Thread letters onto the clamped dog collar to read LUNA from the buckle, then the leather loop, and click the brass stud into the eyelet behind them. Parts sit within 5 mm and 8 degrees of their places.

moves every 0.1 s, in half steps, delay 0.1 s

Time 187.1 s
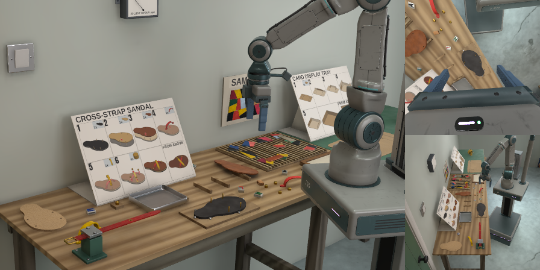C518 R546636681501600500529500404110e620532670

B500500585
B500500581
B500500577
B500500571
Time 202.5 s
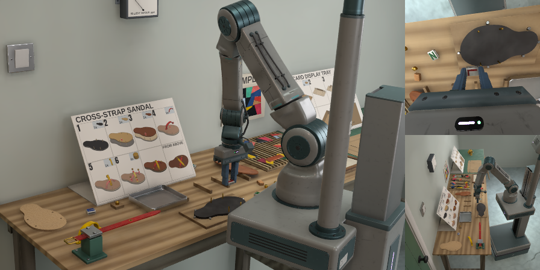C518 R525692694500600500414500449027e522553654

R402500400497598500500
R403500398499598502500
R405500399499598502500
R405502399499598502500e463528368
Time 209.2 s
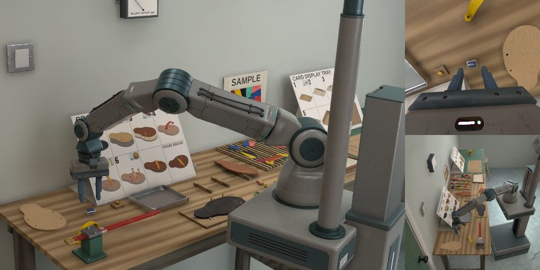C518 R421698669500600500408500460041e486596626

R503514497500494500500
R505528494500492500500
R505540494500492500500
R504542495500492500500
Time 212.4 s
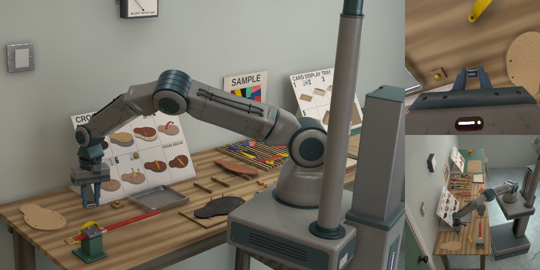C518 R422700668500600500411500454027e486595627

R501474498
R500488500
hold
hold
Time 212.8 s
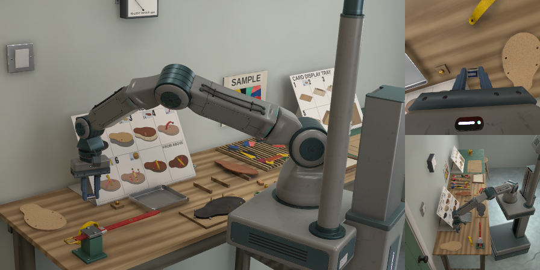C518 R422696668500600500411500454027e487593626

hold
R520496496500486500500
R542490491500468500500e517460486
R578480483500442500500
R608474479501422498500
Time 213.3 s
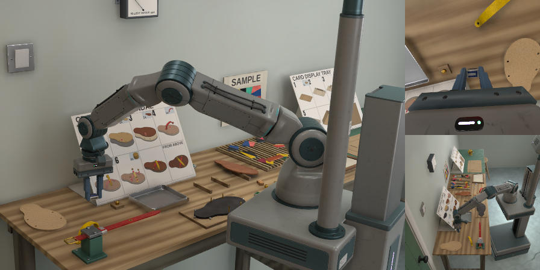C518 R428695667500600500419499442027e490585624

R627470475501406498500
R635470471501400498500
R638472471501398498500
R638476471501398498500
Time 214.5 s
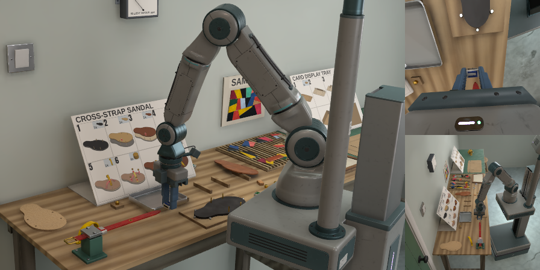C518 R483693651500600500567500425027e516554636

R494500495
R497500497500500500500
hold
hold
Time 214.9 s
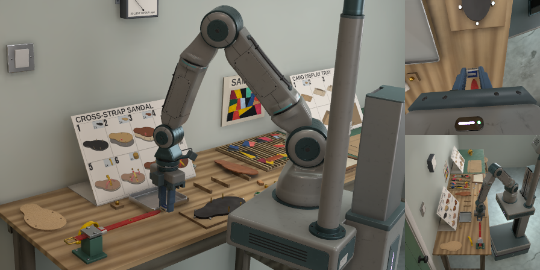C518 R482694650500600500567500425027e515554635

hold
R497498497
R495498493e496500489
R492500491e495502488
R492502491e495502490
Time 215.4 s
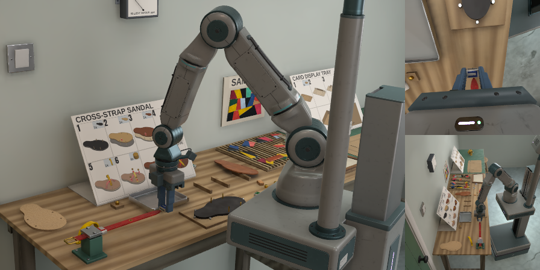C518 R481694649500600500567500425027e515554634

R492502493e495504493
R495502496
R495504496
hold
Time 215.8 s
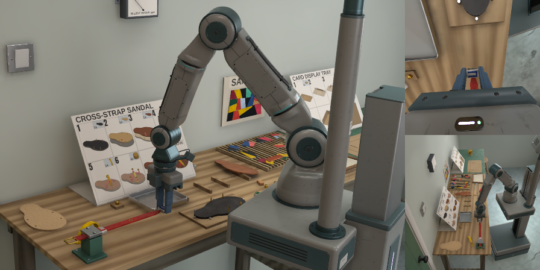C518 R480694648501600500566500425027e514555633

R497504497
hold
hold
R495500496
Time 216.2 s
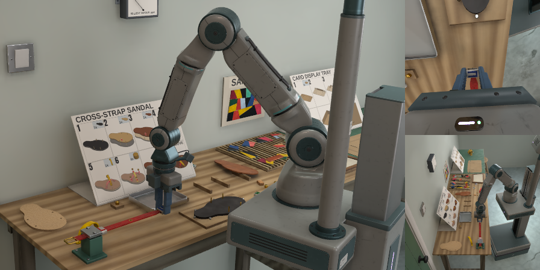C518 R479694647500600500567500425027e514555633

R486500488
R470498474
R454496458
R439496445
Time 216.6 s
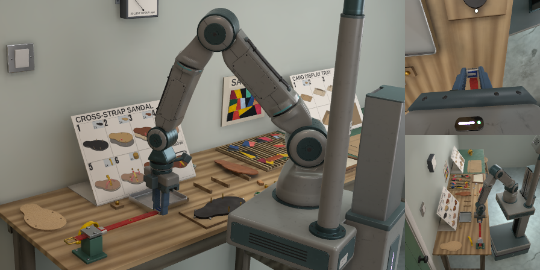C518 R475694644500600500567500425027e512556629

R429498439
R424498435
R423498433
R426496433e476528451
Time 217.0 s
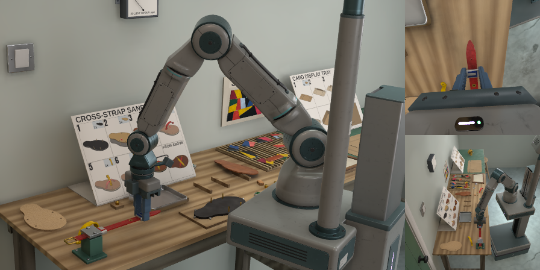C518 R461694631501600500567500425027e507561619

R427496435e477530454
R435496444e480528462
R447496454e485524471
R465494470e492516482
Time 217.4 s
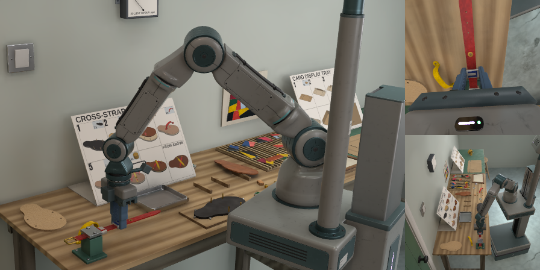C518 R448694619501600500567500425027e503567611

R480494483e497508492
Re500502497
hold
hold
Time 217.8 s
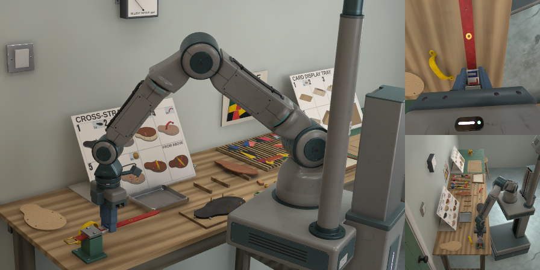C518 R444694616501600500566500425027e502569610

R500498500499500502514
hold
hold
hold
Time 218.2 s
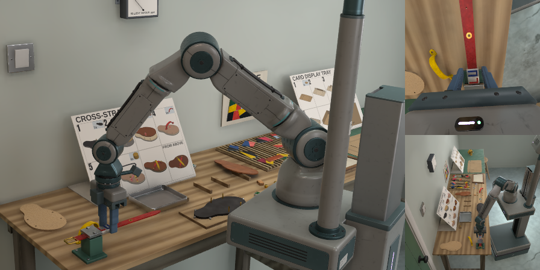C518 R444694616500600499567500425041e502568610

R501494498
R503480500
R508464507
R518450516500498500500
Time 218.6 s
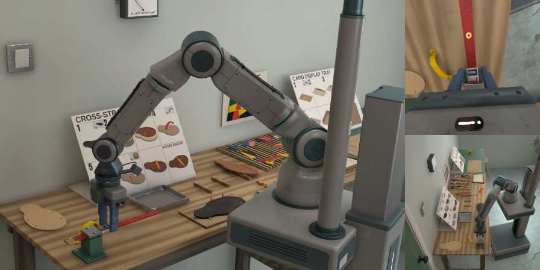C518 R444692616500600499567500425041e504566611

R539452534500496500500
R568470556500496500500
R589490577500494500500
R602500587501494498500e540458548
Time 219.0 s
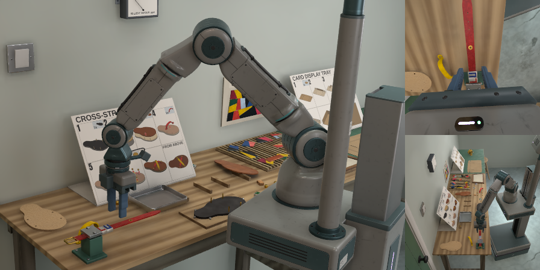C518 R454684624500600499568500427041e512556617

R607504590501492498500e539464550
R610506590501492498500e540468555
R609508591500492500500e539472562
R609508591500492500500
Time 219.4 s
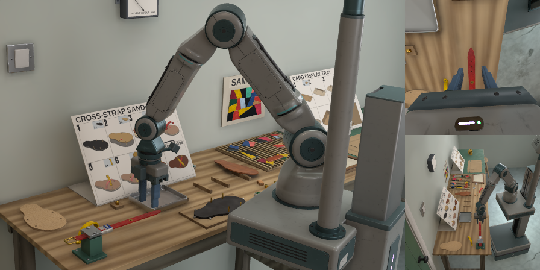C518 R475685642500600500572500431041e520549629

R609510591501494498500
R609512591501494498500
R609514591501492498500
R609514591500492500500
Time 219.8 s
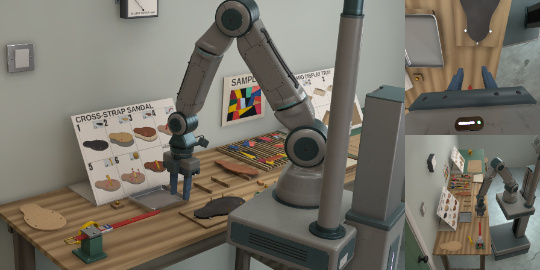C518 R497687661500600500576500434041e528546644

R609514591500492500500
R610514592501494498500
R610514592501494498500
R609514591501494498500
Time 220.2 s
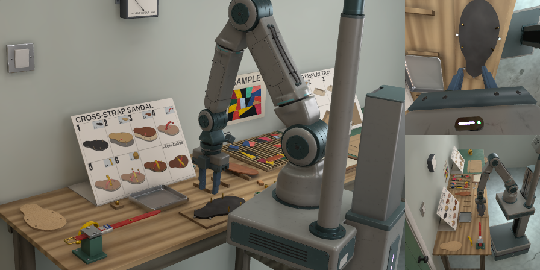C518 R518689679500600500579500439041e539547661

R609516591501492498500
R609518591501492498500
R607522587501494498500
R603526583501494498500e565526566
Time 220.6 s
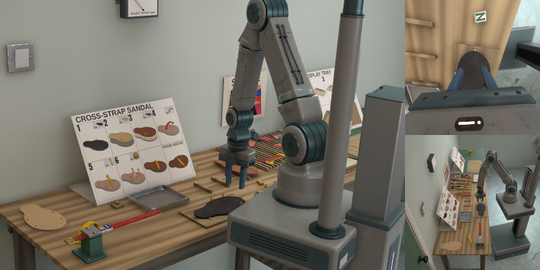C518 R540693698500600500582500443041e554550677

R586528569500494500500e552528556
R562522551500496500500e539524541
R535514530e523514522
Re509506508
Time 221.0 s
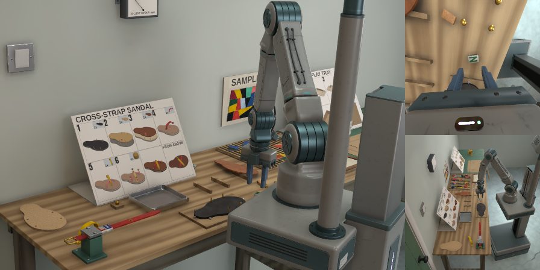C518 R555698710500600499584500446041e563554686

R502502501501500498500
hold
hold
R500508503500498500500
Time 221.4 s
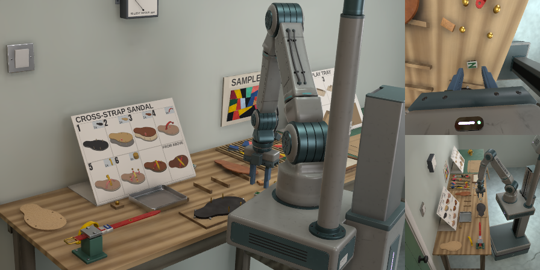C518 R556698711500600500584500446041e562555686

R502520504
R502536504500498500500
R502544504
R500540503
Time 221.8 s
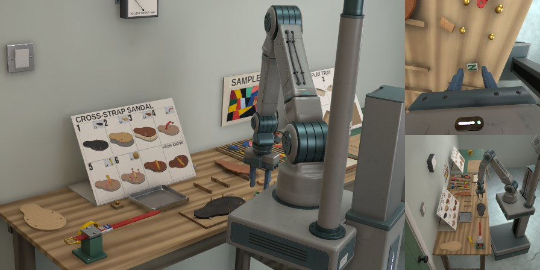C518 R556703712500600500585500447041e561560691

R500530503
R500520500
R500512500
hold
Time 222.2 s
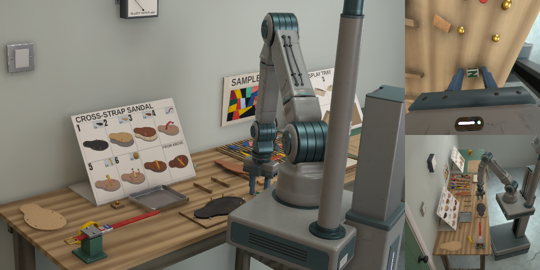C518 R556709712500600500585500447041e561563694

hold
R500500500
R500496500
hold
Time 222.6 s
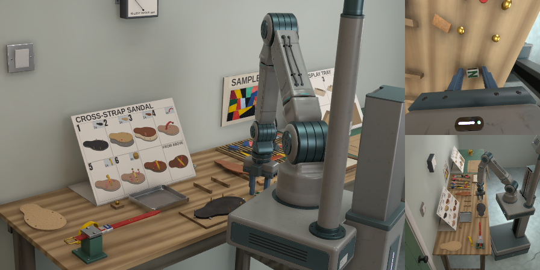C518 R556708712500600500585500447041e561563694

hold
hold
R500498500500498500460
hold
